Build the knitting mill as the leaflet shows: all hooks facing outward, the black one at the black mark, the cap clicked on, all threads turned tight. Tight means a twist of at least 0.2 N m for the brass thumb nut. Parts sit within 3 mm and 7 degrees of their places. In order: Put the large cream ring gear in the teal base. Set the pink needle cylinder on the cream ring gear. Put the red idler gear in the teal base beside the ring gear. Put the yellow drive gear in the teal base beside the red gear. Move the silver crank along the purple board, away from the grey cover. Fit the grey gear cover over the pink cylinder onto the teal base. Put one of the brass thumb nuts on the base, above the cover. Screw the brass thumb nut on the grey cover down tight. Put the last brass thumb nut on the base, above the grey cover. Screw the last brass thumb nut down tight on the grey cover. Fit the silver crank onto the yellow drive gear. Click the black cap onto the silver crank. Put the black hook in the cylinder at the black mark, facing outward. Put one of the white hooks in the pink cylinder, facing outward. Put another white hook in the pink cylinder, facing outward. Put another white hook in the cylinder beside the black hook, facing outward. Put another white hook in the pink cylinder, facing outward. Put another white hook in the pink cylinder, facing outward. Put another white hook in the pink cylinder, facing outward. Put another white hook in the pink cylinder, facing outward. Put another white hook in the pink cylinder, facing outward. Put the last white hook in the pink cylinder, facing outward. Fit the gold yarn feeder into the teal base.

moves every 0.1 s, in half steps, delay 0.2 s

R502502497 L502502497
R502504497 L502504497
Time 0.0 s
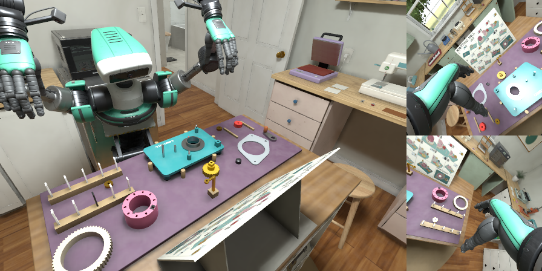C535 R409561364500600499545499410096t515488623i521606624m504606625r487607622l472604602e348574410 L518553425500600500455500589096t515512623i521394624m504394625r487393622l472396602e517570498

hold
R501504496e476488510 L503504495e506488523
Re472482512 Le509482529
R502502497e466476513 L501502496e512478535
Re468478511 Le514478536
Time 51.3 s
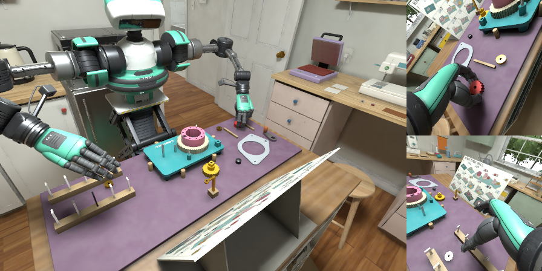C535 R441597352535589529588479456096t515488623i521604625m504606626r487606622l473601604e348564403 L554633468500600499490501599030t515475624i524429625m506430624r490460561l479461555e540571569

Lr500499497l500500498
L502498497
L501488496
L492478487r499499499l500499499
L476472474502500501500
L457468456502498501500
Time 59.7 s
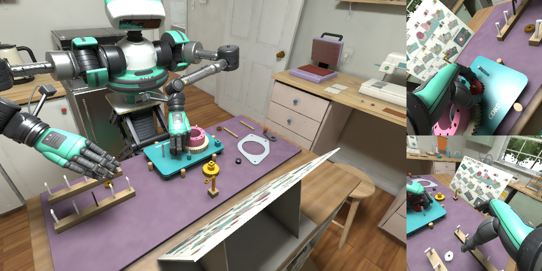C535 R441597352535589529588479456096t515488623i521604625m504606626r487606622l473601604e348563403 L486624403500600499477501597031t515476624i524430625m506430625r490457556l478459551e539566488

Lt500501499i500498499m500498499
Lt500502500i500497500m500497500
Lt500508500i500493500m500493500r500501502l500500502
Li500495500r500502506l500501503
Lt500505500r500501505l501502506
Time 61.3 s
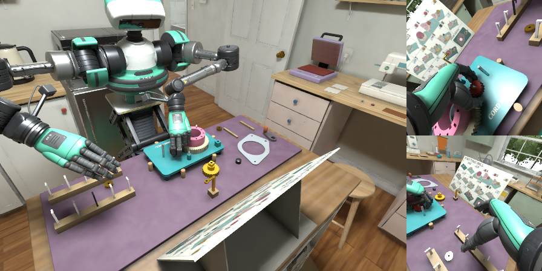C535 R441597352535589529588479456096t515488623i521604625m504606626r487606622l473601604e348563403 L486624403500600499477501597048t515485624i524422625m506421626r490459565l479461559e539566488

L507464493500502500500t500500501i500501500m500501500r500500501l500501500
L516450491t500503500r500500501
L527438485500504500500l500500502
L540432477500508500500m500499500
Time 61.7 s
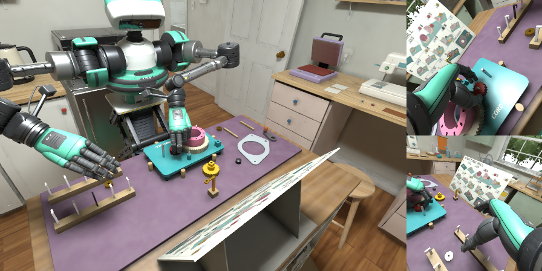C535 R441597352535589529588479456096t515488623i521604625m504606626r487606622l473601604e348563403 L486619403500600499477501597040t515480624i524425625m506424625r490460565l479461558e539563488

L561448467503512499500t500501500
L583476457502516501500e511486522
L590508453502516501500
L590530453500516500500
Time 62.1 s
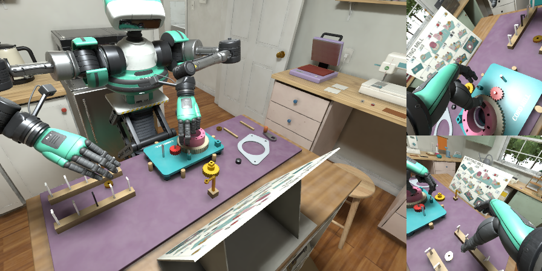C535 R441597352535589529588479456096t515488623i521604625m504606626r487606622l473601604e348563403 L496607398500600500483501599045t515483624i524423625m506423625r490460566l479461560e540559491

L581542456500514500500
L570546461500512500500
L552544470500510500500
L536542479
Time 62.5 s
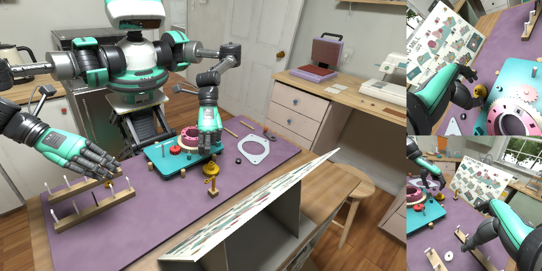C535 R441597352535589529588479456096t515488623i521604625m504606626r487606622l473601604e348563403 L513612390500600500494500600045t515484624i524423625m506423625r490460566l479461560e541564491

L519534486500504500500
L507526493
hold
hold
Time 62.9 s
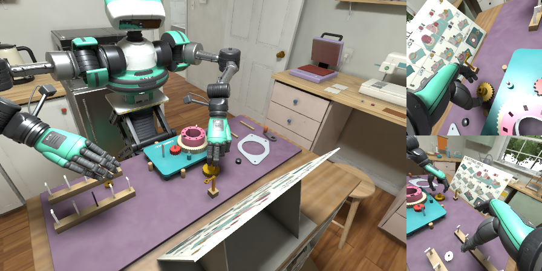C535 R441597352535589529588479456096t515488623i521604625m504606626r487606622l473601604e348563403 L519619387500600501498499600045t515484624i524423625m506423625r490460566l479461560e540569490

hold
L503504495
hold
hold
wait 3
